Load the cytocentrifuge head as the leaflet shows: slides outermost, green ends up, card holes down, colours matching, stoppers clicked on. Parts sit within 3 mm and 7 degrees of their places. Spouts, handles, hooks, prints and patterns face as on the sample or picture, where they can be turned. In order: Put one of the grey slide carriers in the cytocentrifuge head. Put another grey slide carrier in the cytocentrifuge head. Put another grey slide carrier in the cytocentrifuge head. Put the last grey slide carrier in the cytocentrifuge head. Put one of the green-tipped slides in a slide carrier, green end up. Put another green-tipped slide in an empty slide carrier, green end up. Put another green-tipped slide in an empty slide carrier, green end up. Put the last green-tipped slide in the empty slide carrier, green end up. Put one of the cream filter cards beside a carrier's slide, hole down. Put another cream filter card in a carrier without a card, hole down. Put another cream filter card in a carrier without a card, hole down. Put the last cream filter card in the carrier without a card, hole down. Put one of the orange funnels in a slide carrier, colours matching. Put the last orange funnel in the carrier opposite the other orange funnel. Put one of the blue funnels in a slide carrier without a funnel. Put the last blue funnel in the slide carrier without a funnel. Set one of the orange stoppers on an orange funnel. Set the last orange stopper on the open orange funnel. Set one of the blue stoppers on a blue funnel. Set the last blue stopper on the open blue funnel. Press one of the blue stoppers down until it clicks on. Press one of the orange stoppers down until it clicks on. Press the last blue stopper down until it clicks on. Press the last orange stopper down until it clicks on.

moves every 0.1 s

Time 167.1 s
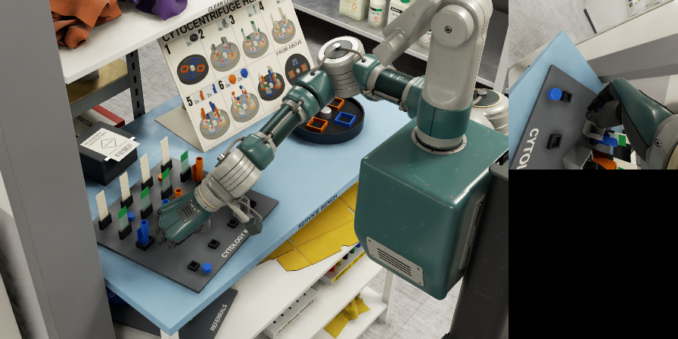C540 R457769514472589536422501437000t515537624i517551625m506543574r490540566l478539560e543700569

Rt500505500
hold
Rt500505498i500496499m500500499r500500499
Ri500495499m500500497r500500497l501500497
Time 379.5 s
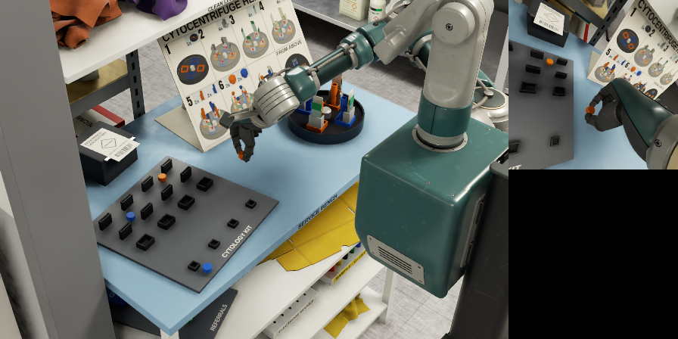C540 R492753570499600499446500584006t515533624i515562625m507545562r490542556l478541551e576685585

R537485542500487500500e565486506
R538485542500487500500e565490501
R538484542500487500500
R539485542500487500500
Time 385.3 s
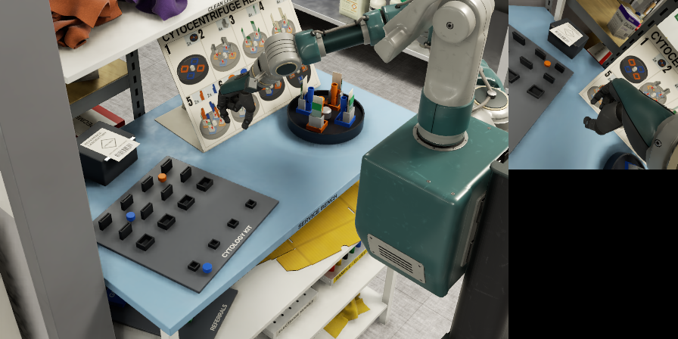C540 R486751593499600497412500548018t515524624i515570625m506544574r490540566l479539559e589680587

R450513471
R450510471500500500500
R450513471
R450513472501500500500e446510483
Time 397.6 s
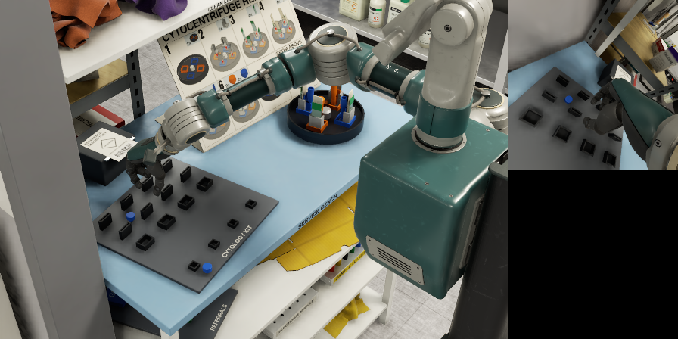C540 R440760547500600498412501548018t515524624i515570626m506543575r490541566l479540559e535691564

R474513475e472512471
R485513485e484511481
R494510494
R499507498
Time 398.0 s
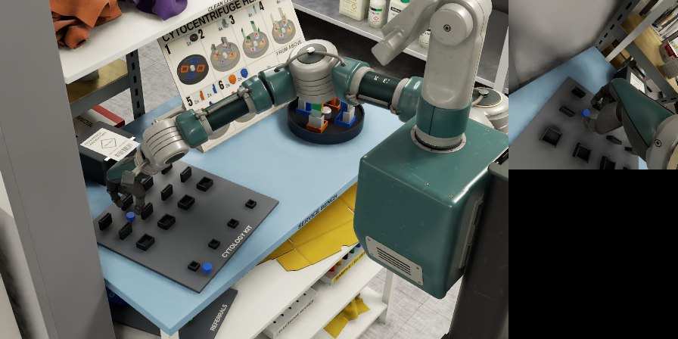C540 R430766538500600498412501548018t515524624i515570626m506543575r490541566l479540559e527694556

R501504500
R501502499
hold
hold
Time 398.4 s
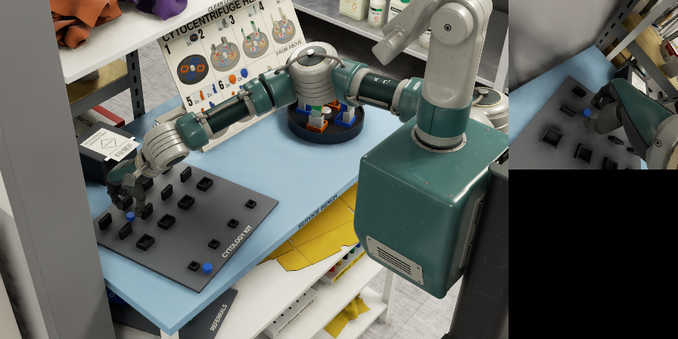C540 R430767538500600498412500548018t515524624i515570626m506543575r490541566l479540559e528695556

hold
hold
hold
R501500500
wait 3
R501506499t500505500i500493499
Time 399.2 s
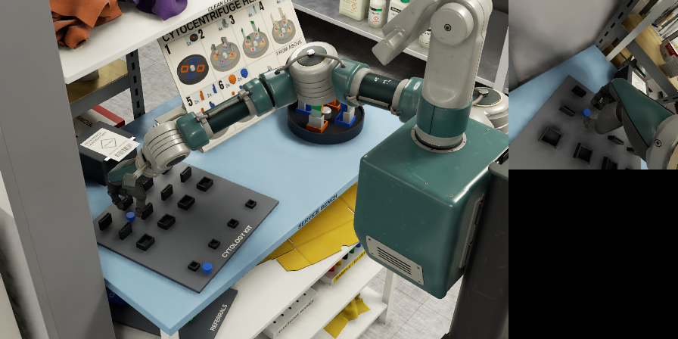C540 R430767538500600498412500548017t515524624i515570626m506543575r490541566l479540559e528695556

R501511499
R501512499t500505500i500493500
R501508500t500504500i501495500
Rt500504500i501495500
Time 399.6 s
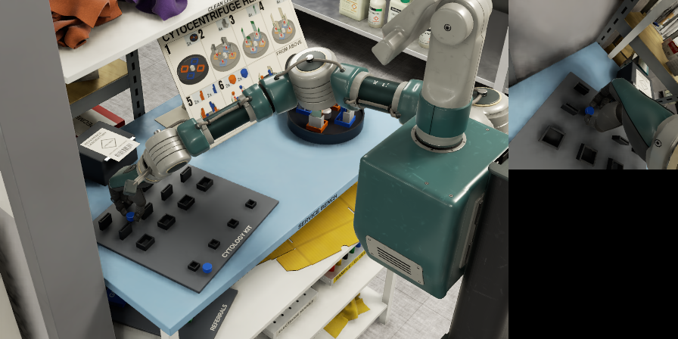C540 R431772538500600498412500548007t515530624i516562626m506543575r490541566l479540559e528698556

Rt500504500i501494500
Rt500502499i500497499m500500499
R500500499t501507498i501493498m500500497r500500498l500500498
Rt501509497i501492497r500500497
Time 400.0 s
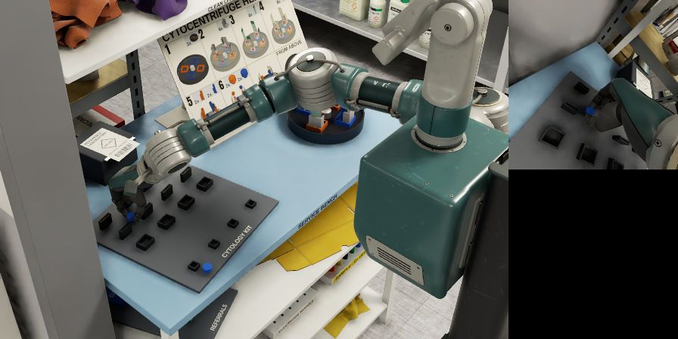C540 R431772538500600498412500548006t515531624i516560626m506543573r490541565l479540558e528698556

R500498498t501510497i501491497m501500497r500500497l500500497
R501495498m501500497r500500497
R501489499m500500497r500500497l501501498
R501482500m500500497r500500497l501501498
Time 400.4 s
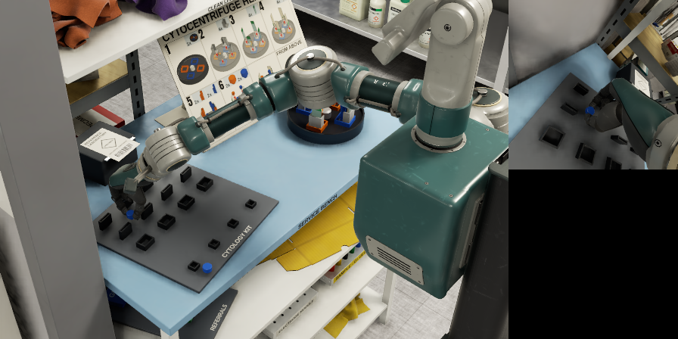C540 R431769538500600498412500548005t515531624i516560625m506543569r490540561l479540555e528697556

R506477505500498500500
R516477515500494500500m500500497r500501497l500500498e518484522
R528481527500489500500e531483533
R537484535500486500500m500500497r500501497l500500498e541484538
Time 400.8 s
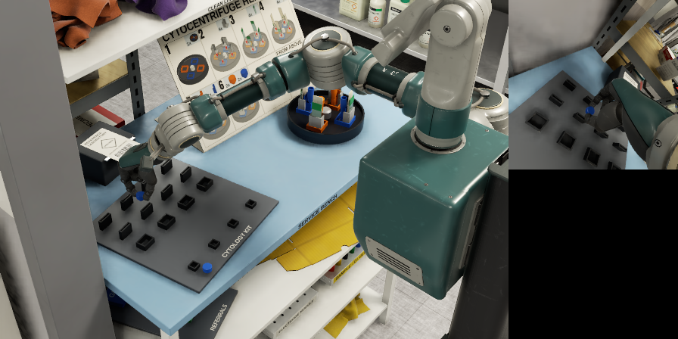C540 R438761545500600499408500539005t515531624i516560625m507544566r490541558l479541553e535691564

R542486539500485500500
R543488540500484500500m500501497r499501498l500501498
R542489540500484500500
R542489539500484500500
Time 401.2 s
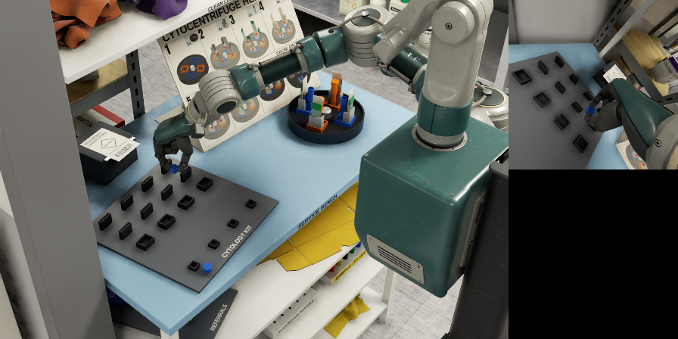C540 R453757560500600498402500521006t515532624i516560625m507545563r490542556l478541551e555687578

R542489539500484499500e547493520
R542490539500484499500e546495516
R542489539501484499500e545499513
R543490539501484500500e543504510
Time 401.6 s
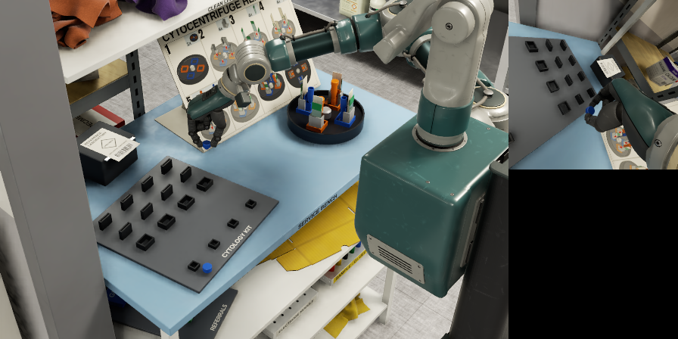C540 R472752578501600499400501496006t515532624i516560626m507545563r490542556l478542551e574685585

R543489539500483500500
R543489540500483499500
R542489539500483499500
R542490539500484499500
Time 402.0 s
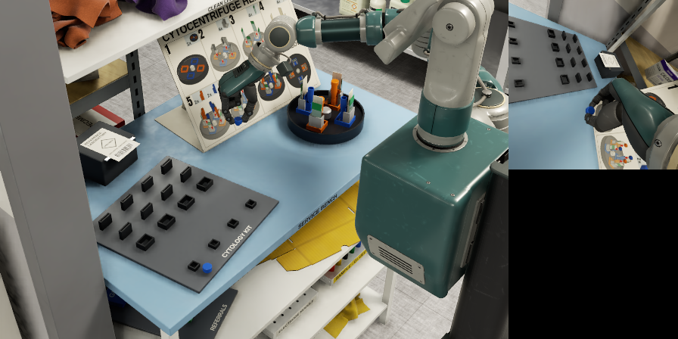C540 R489748594501600499403501474006t515532624i515560626m507545563r490542556l478542551e589688587

R542490538500484500500e521504500
R543490539500484500500e515501500
R543489538501483500500
R543490538501483499500
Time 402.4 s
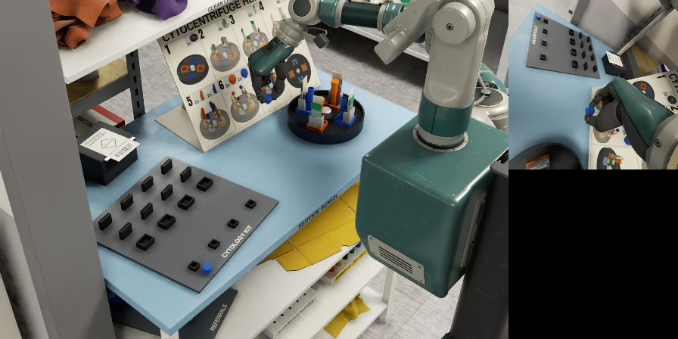C540 R506744610501600499412500453006t515532624i515560626m507545563r490542556l478542551e597689587

R542491538500484499500
R542492539500484499500
R541496538500484499500e483498500
R541502537500484499500
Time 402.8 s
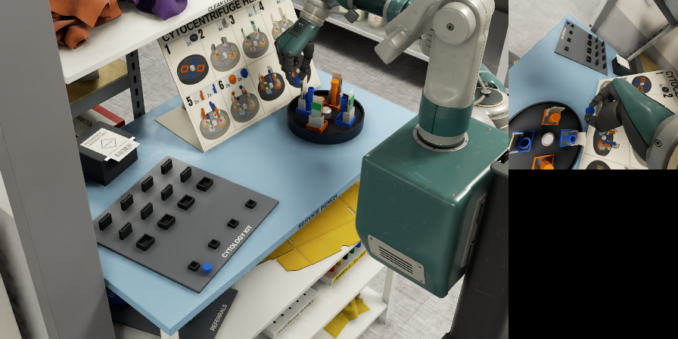C540 R523742627502600499424500435006t515532624i515560626m507545563r490542556l478542551e595689587

R534509530500487499500t500508498r500501500
R523517518501491499500
R511518508501494499500
R504513502
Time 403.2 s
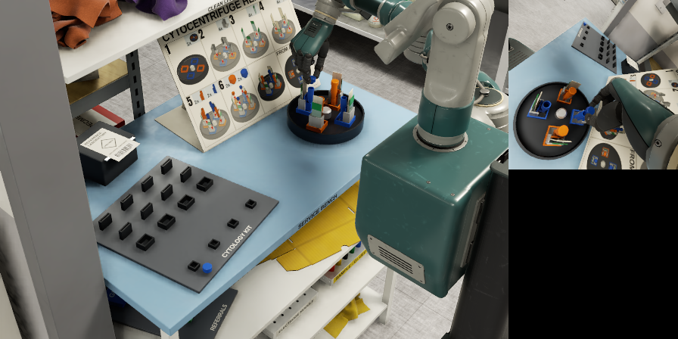C540 R531748635502600499432500427006t515531624i516560626m507545563r490543556l478542551e587692587

R501507499
R501504497
hold
R500500497
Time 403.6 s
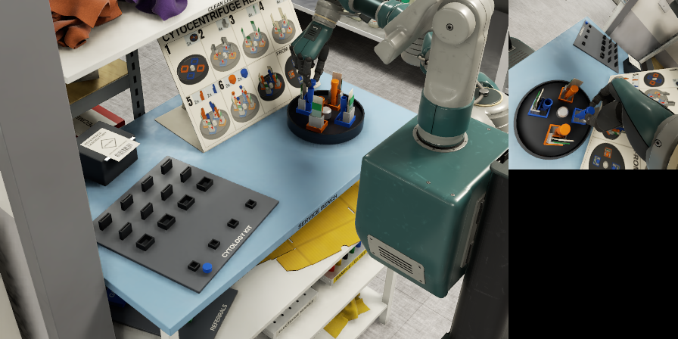C540 R531749635502600499432501426006t515531624i515560626m507545563r490543556l478542551e585693586

hold
hold
hold
hold
